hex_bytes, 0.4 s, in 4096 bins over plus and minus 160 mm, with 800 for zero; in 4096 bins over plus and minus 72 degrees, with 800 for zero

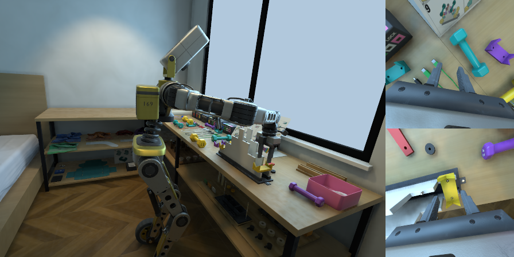R 382 355 880, -1 100 0, 41 0 -91, 52. L 249 373 1532, 25 96 -14, -48 0 -88, 37. Base. Camera 471, 2 25 97, 100 -8 0

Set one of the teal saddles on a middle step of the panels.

8008008008008008008776ED5DA7FE88985B657B15800800800
